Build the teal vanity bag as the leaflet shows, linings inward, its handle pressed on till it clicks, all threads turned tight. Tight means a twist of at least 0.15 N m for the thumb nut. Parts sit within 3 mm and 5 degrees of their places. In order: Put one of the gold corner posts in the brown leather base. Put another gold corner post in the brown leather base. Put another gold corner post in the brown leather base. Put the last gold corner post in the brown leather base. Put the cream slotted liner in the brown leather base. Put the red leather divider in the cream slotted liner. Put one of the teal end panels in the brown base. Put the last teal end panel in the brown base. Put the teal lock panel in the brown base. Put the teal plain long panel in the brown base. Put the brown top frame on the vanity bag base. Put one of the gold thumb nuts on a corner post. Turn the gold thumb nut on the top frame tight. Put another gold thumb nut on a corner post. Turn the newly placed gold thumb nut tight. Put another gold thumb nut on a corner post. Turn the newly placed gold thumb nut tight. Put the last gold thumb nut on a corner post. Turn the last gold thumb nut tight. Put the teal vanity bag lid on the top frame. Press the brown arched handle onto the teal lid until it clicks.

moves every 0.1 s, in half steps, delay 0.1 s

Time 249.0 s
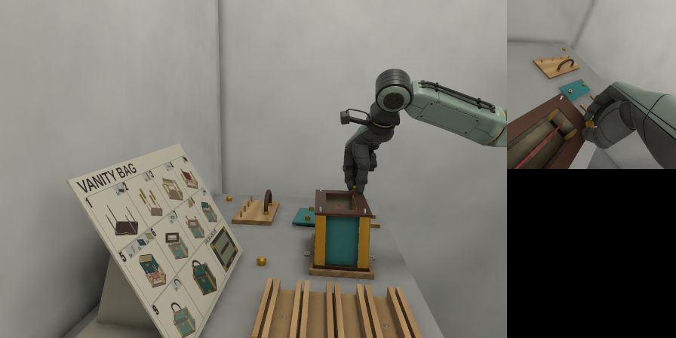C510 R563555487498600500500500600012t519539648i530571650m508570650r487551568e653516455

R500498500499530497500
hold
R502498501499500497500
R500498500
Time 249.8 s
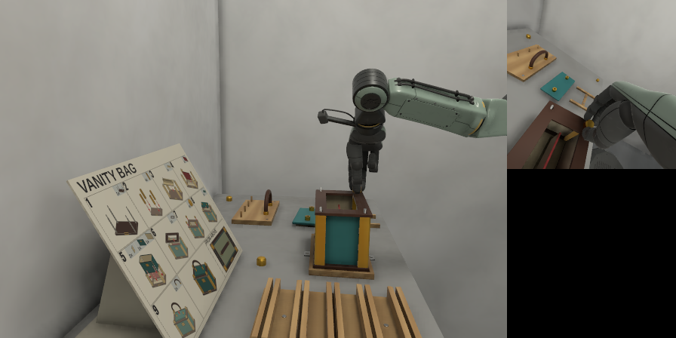C510 R563555487500600500529500596012t519539648i530571650m508571650r487551568e644510455

R500498500500494500500
R500500500500492500500t500500499i500501500m500501500
R500500500500488500500t500499500i500501500m500501500
R501500498500470500500t500495500i500506500m500505500r500500501
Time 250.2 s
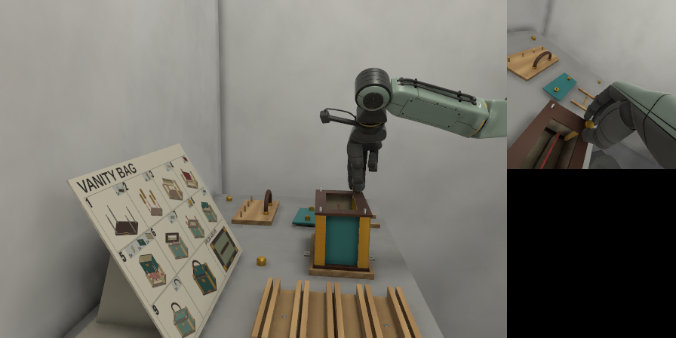C510 R563555487500600500523500597016t519537648i531572650m508572650r487551568e646512455

R500500500500442500500t500494500m500508499r500498505
R500500500500424500500t500496500i500505500m500508499r500499506
R502500501500422500500t501500500m500503500r500499506
R502502501499422502500r500499506
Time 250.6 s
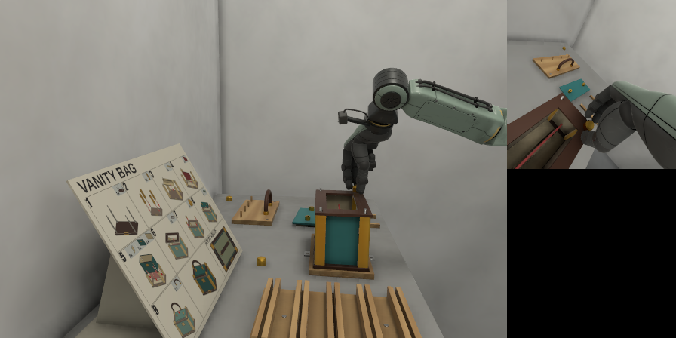C510 R563555487501600500477500597029t519532648i531578650m508581649r487550573e659520456

R502502501499422502500r500499505
R502500501499426502500m500499500r500499504
R500500500499430502500
R500502500499430502500
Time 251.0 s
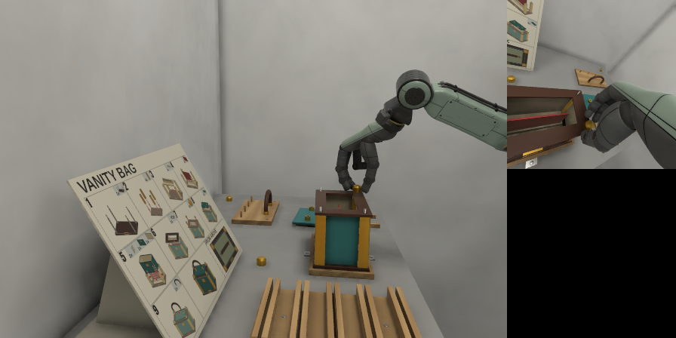C510 R563555487501600500427500569027t520533648i531579650m508580650r487549579e670525460

R500502500499432502500
R502500501499432502500
R501500503498432499500
R499500502498432499500
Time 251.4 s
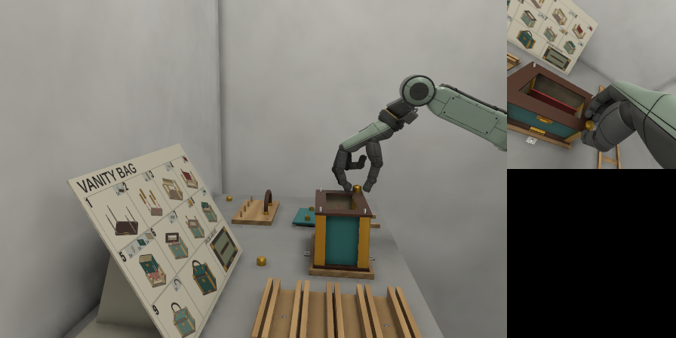C510 R563555487500600501404500529027t520533648i531579650m508579650r487548579e673526463

R500500500498432499500
R500502500498430499500
R500500500497428501500
R500500500498426499500
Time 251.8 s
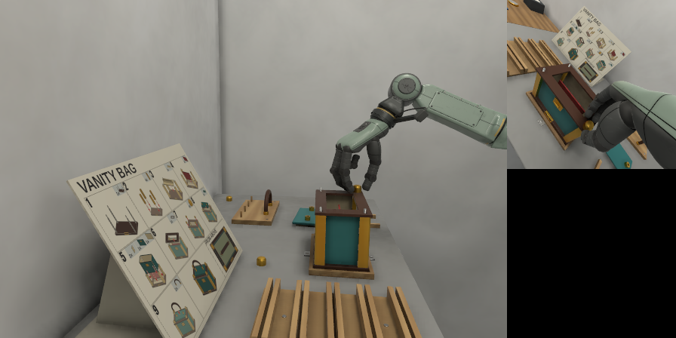C510 R563555487500600501405501470027t520533648i531579650m508579650r487548579e666522471

R499500502498424499500
R499500502498422499500
R500500500498420499500
R500498500499418497500
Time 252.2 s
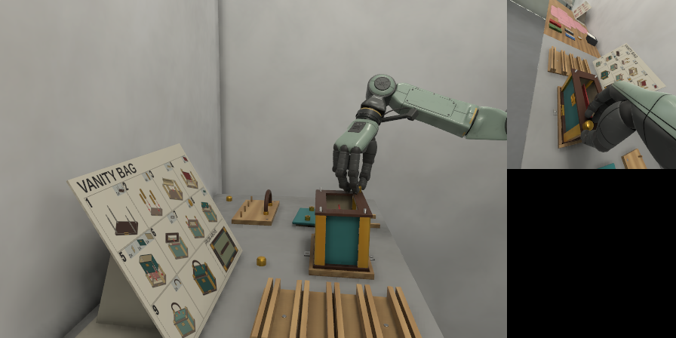C510 R563555487499600501438500422027t520533648i531579650m508579650r487548579e653513479

R502498501499420497500
R500498500499426497500
R500498500498430499500
R501498498500448500500
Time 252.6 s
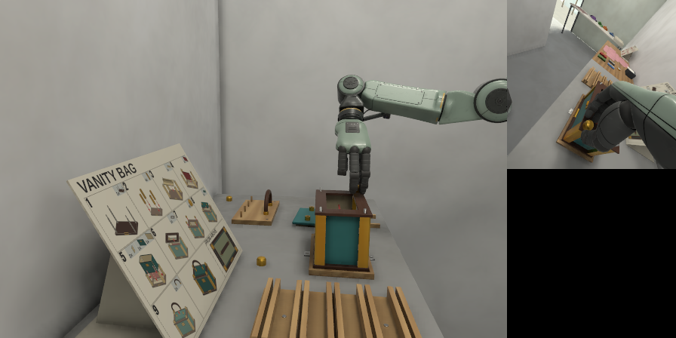C510 R563555487500600500486500401027t520533648i531579650m508579650r487548579e641502484

hold
R500498500501496498500
hold
R500500500
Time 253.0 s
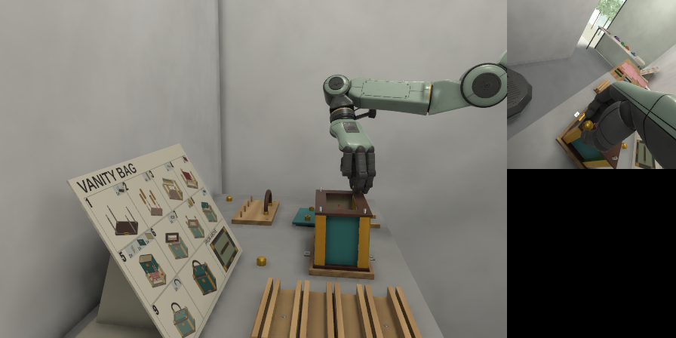C510 R563555487500600500510500400027t520533648i531579650m508579650r487548579e634495484

Rt500499500
Rt500503500i500497500m500496500
Rt500504500i500495500m500495500
Rm500495500
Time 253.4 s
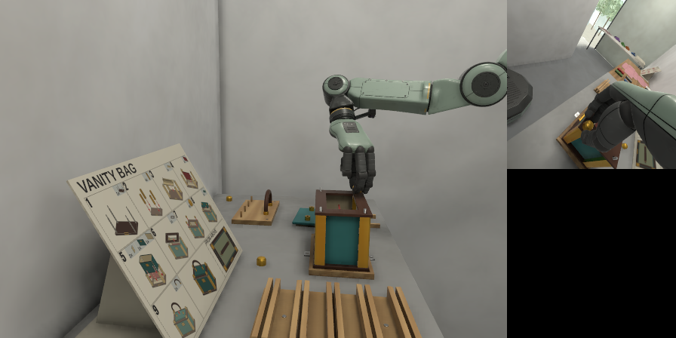C510 R563555487501600500510500400024t520534648i531577650m508577650r487548579e634495484

Rt500503500i500495500m500495500
Rt500498500i500495500m500495500
Ri500495500m500495500
Ri500495500m500495500
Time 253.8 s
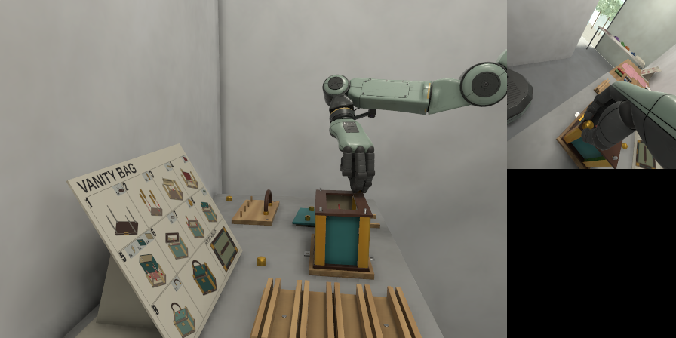C510 R563555487501600500510500400017t520536649i531572650m508572650r487548579e634495484

Rt500502500i500499500m500499500
Rt500509498i499497498m500497498r500500499
Rt501515497i499495498m500495497r500500496
Rt501516496i498492497m500493496
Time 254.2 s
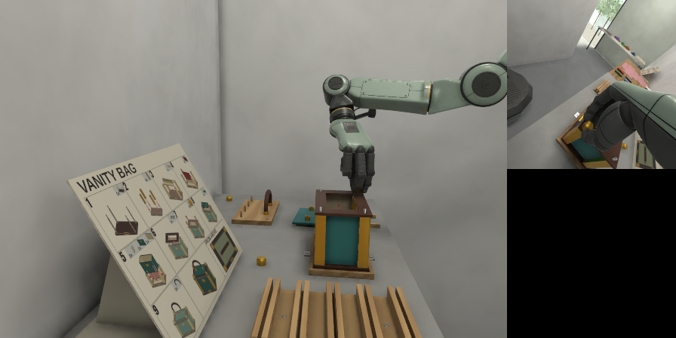C510 R563555487501600500510500400015t520535648i531570650m508570650r487548579e634495484

Rr500500496
R500500500500518500500t501515496i498491497m499491496r500500497
R500500500500548500500r500500497
R500500500499566502500m499492497r500501497
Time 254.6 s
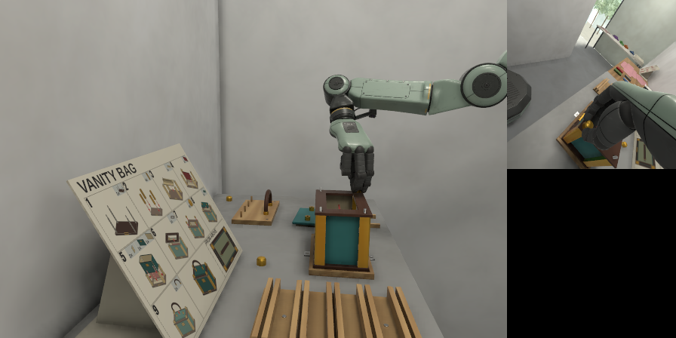C510 R563555487501600500499500400013t520537648i530570650m508569649r487549574e639500484

R500500500499574502500
R500500500500578500500r500501497
R500500500500580500500
R500500500500580500500r500501497
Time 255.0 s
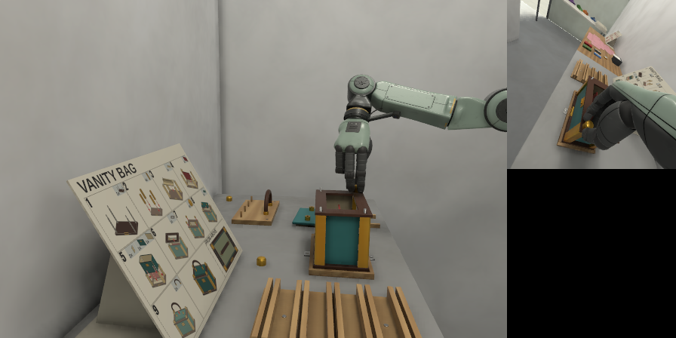C510 R563555487501600500444500417012t519537648i530569650m508569650r487550570e654514479

R500500500502578501500
R500500500502576501500
R501500498499574502500r500501499
R501500498499572502500
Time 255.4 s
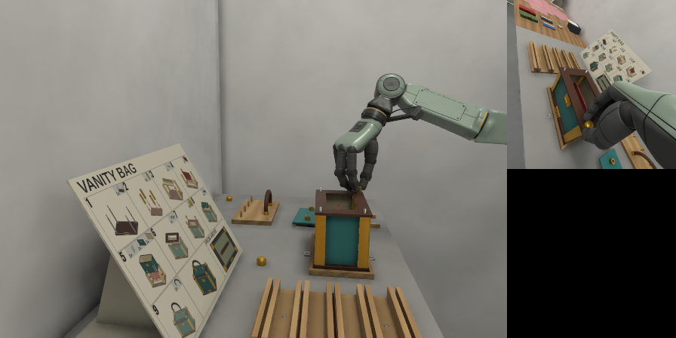C510 R563555487501600500407500463013t519537648i530569650m508569650r487551568e667523471

R501500498500570500500
R501500498501568498500
R501500498501568498500
R500500500502568501500
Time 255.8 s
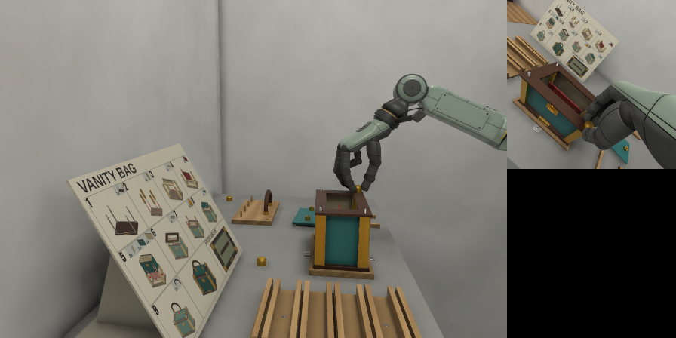C510 R563555487500600499400500510012t519537648i530569650m508569650r487551567e672525465

R500500500502566501500
R499500497501566498500
R498500499501570498500
R498500499501572498500
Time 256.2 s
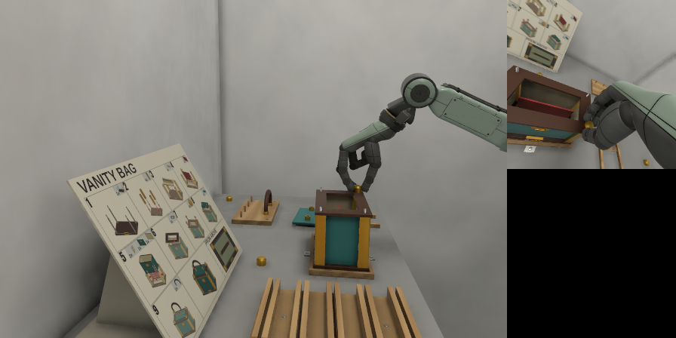C510 R563555487499600499423500563012t518537648i530569650m508569650r487551567e670525459

R499500497501572498500t503516495
R499500497501576498500
R499500497499580497500
R499500497499582497500
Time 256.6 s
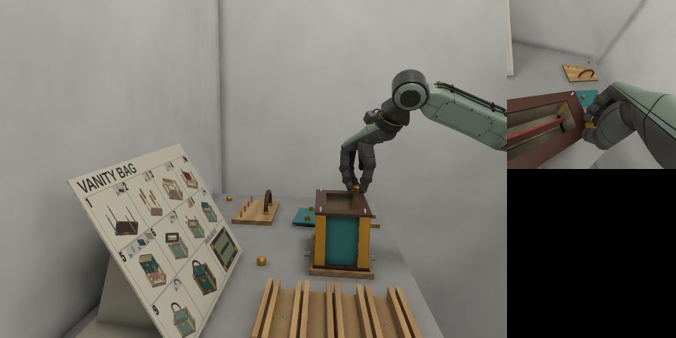C510 R563555487499600500470500595012t519537648i530569650m508569650r487551567e658520456

R499500497499582497500
R499500497499576497500
R499498497500546496500
hold
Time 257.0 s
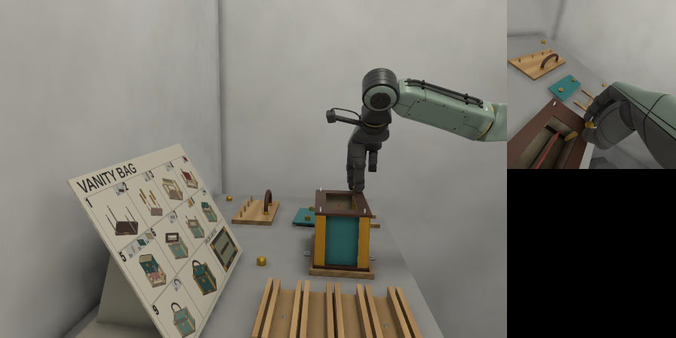C510 R563555487499600500526500596012t519538648i530569650m508569650r487551567e645511455

R501500498499502497500
hold
Rt503512497i499494498m500494497
R500500500500498500500t501504499i500498499m500498499
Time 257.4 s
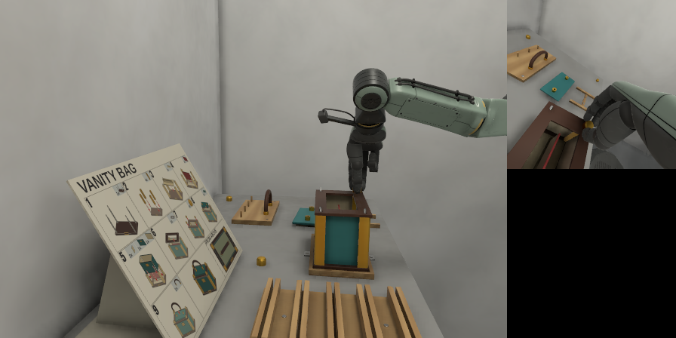C510 R563555487500600500529500596012t519538648i530569650m508569650r487551567e644510455

R501500498500496500500t500499500i500501500m500501500
R501500498500494500500
R498500499500492500500t500499500m500501500
R500500500500490500500t500499500i499500500
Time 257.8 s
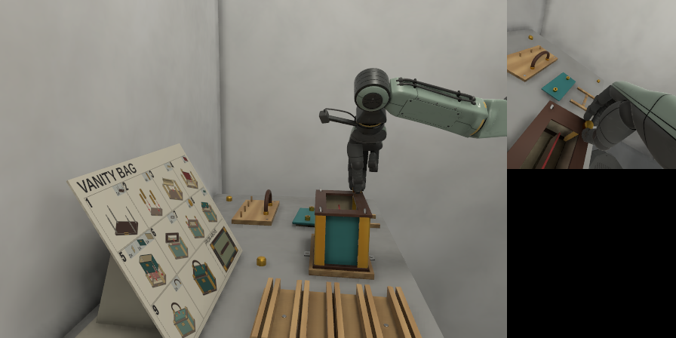C510 R563555487500600500526500597016t519536648i531571650m508571650r487551567e645511455

R500500500500482500500t500497500i500503500m500503500
R500500500500456500500t500495500i500508499m500508499r500499503
R500500500500432500500i500509499m500510499r500497507
R503500499500422500500t501498500i500505500m500506500r500497508
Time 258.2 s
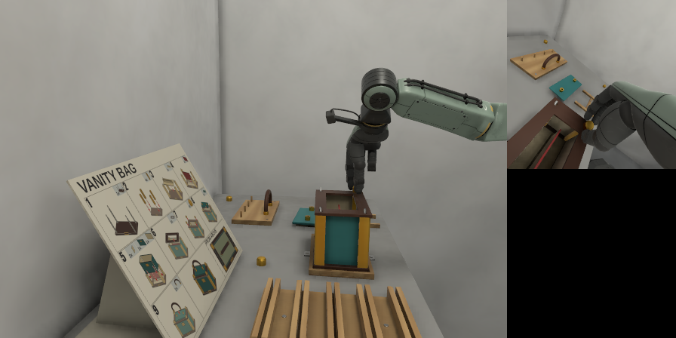C510 R563555487500600500507500600022t519533648i530574650m508575650r487551568e650514455

R503500499500420500500t501501500m500501500r500498507
R502500501499422502500r500500505
R499502502499424502500r500500504
R499502502499428502500
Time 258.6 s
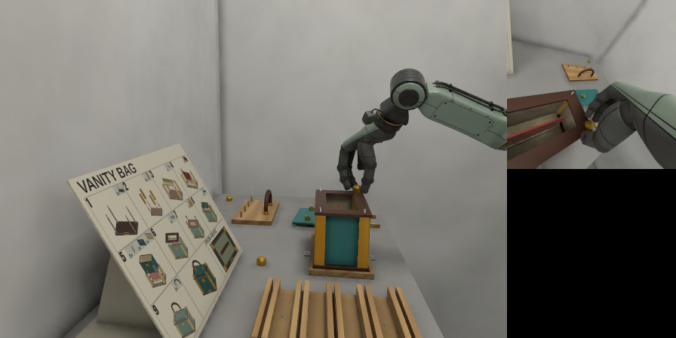C510 R563555487500600500443500582028t519532648i530579650m508580650r487548578e667524458

R500500500499430502500
R502500501499432502500
R502500501500432500500
R500500500498432499500
